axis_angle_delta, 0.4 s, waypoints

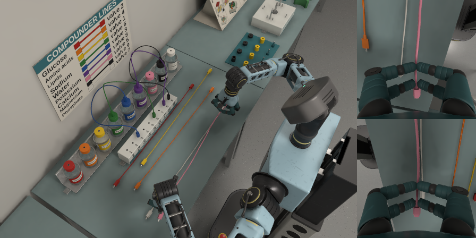R 383 -184 63, 9 8 -99, 99 -6 9, 0, tips 19 -6 109, 19 8 109, -19 9 109, -19 -9 109. L 364 327 63, 10 -8 -99, -99 -13 -9, 0, tips 19 7 109, 19 -8 109, -19 -9 109, -19 9 109. Base. Camera 109 665 1281, 29 -48 -83, -85 -53 1

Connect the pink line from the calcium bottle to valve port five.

right position: 5.0 -0.4 4.0; rotation: 0.58 -0.56 -0.59 19.6; gripper: 0.1; thumb: 0.0 0.6 -0.4; index: 0.0 -0.8 -0.6; middle: 0.0 -0.8 -0.5; ring: 0.0 0.8 -0.5
left position: 5.2 -2.7 4.0; rotation: -0.57 -0.59 0.57 18.9; thumb: 0.0 -0.5 -0.3; index: 0.0 0.8 -0.5; middle: 0.0 0.8 -0.6; ring: 0.0 -0.8 -0.6
base: 0.0 0.0 0.0
